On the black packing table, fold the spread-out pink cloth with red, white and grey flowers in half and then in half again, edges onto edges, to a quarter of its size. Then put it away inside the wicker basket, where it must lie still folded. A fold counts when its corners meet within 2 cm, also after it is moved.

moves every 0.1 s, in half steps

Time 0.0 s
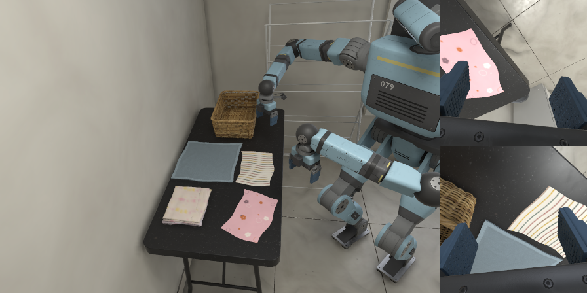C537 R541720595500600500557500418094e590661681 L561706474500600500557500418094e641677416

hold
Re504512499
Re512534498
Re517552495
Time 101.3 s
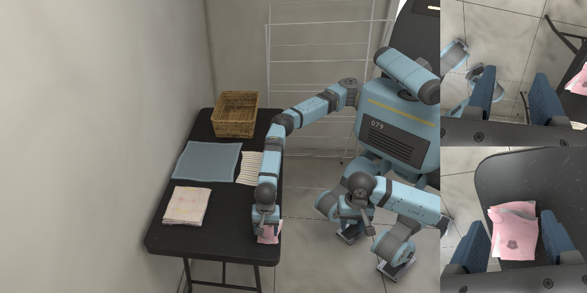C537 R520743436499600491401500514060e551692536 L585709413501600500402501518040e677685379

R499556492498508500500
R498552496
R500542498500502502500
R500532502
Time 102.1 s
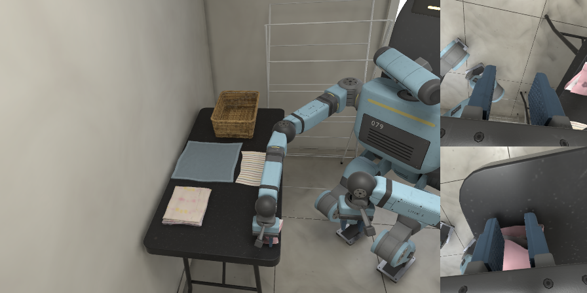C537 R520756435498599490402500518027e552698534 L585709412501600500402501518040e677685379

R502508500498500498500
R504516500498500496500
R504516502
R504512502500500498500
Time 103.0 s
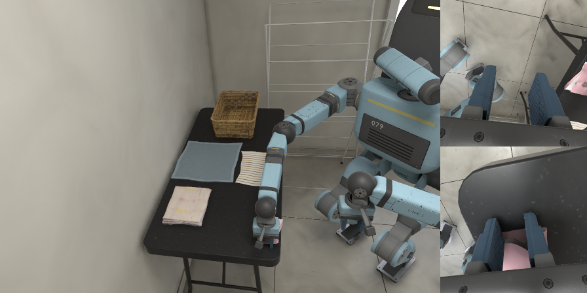C537 R521759436500599490402502518027e552700534 L585709413501600500402501518040e677685379

R500504498500500498511
hold
R500504502500500500505
R500504500
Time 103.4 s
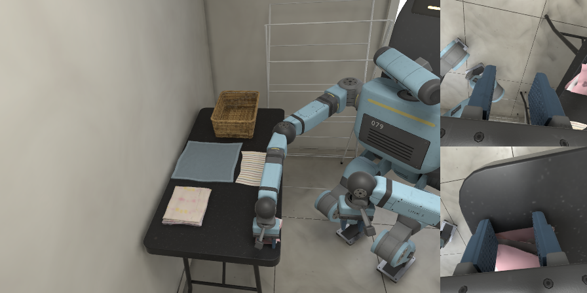C537 R521759436500599490402502518043e553700534 L585709413501600500402501518040e677685379

hold
hold
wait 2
R500490500
R502474500500500500508
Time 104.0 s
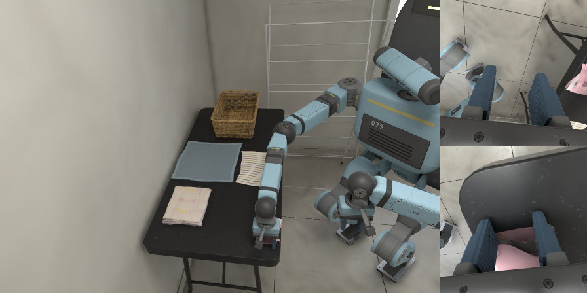C537 R521758435501599490402502518043e553700534 L585709412501600500402501518040e677685379

R508460499
R516456497500500502510
R520462498500500504500
R520472498
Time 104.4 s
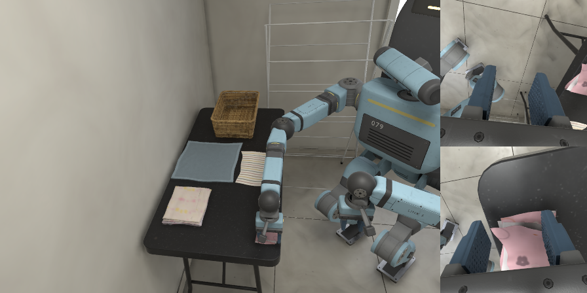C537 R524749435499599490402501518060e551695536 L585709412501600500402501518040e677685379

R512484497500500502500
hold
R502500500
hold
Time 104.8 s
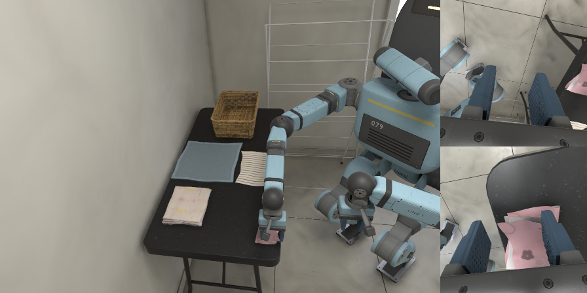C537 R526747435498599490402500518060e550694537 L585709412501600500402501518040e677685379

R498502500500502500484
R492510503500514500500
R487518507502526502468
R485524509502532502500
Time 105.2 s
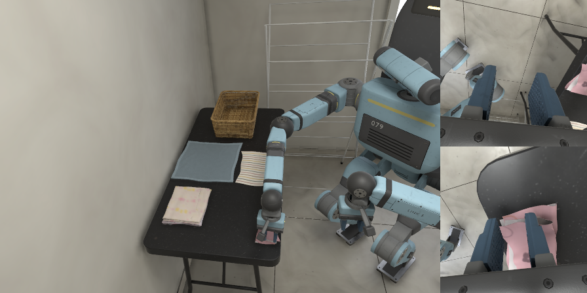C537 R524750436496599491405499531028e550694537 L585709412501600500402501518040e677685379

R485528507500532502500
R490534505500522502497
R496536504500510502500
R500532502
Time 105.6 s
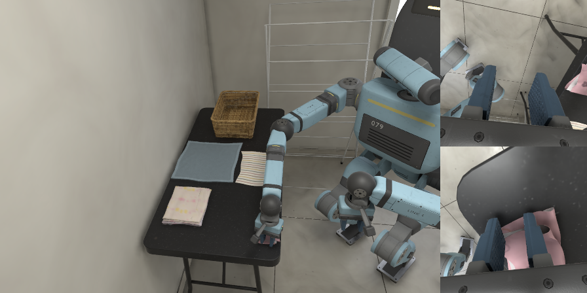C537 R522756437493599491410498544025e551698537 L585709412501600500402501518040e677685379

R500522500
R500512500
R500508500
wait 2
R498506500500500500505
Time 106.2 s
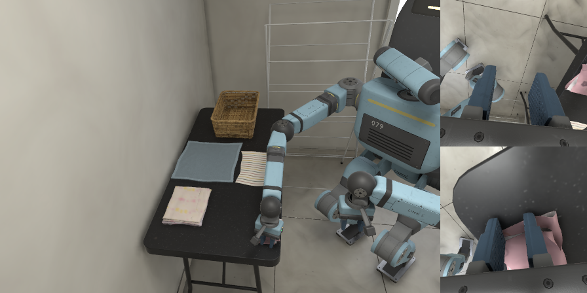C537 R522758437493599491410498544025e551699536 L585709413501600500402501518040e677685379

R496504502500500500510
R494504504
R494504504500500500506
R494504504
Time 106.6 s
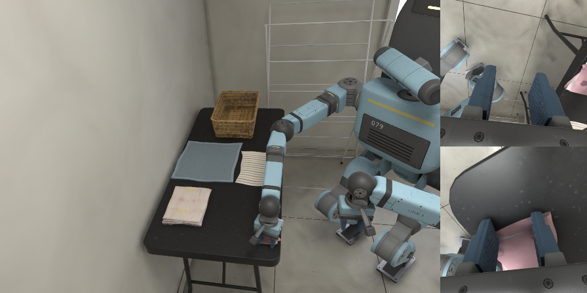C537 R521758437493599491410498544041e551699537 L585709413501600500402501518040e677685379

R494504502
hold
R498504500
R498504498
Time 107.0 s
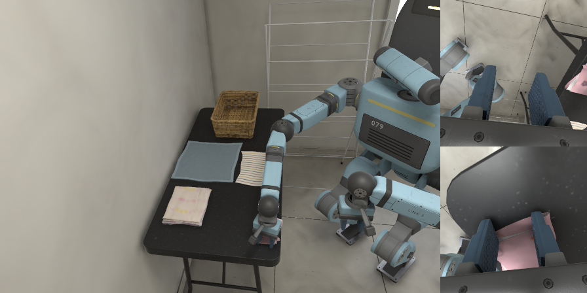C537 R521758437494599491410498544041e551699537 L585709413501600500402501518040e677685379

hold
hold
hold
R500492500
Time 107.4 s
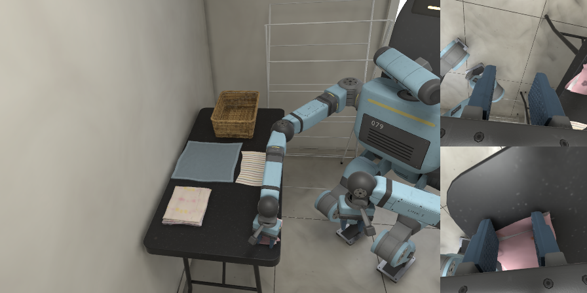C537 R520758437494599492410498544041e551699536 L585709413501600500402501518040e677685379

R500478500
R500470500
R500470500500500500485
R504484494
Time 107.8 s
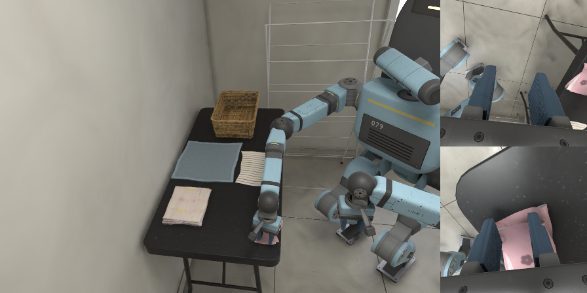C537 R520752437493599491410498544026e550696537 L585709413501600500402501518040e677685379

R509498489
R509502491
hold
hold
hold
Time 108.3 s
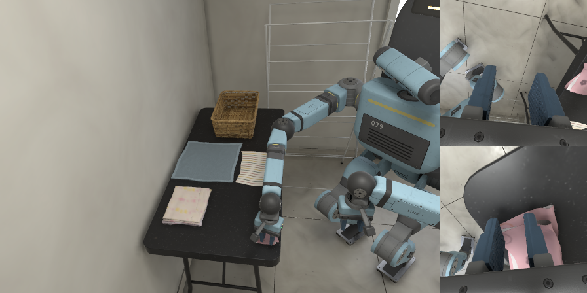C537 R522753436493599492410498544026e551696536 L585709413501600500402501518040e677685379

hold
hold
R500516500
R502532500
R502534498
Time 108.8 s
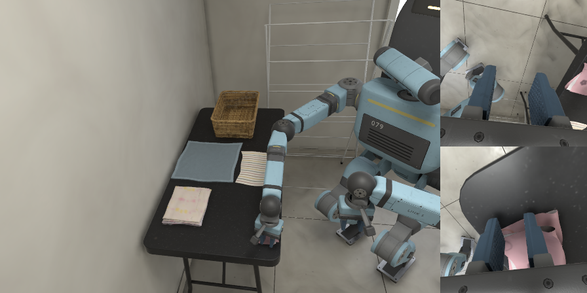C537 R522757436494599492410498544026e552698535 L585709412501600500402501518040e677685379

R502524498
R502512500
hold
hold
R498504502500500500504
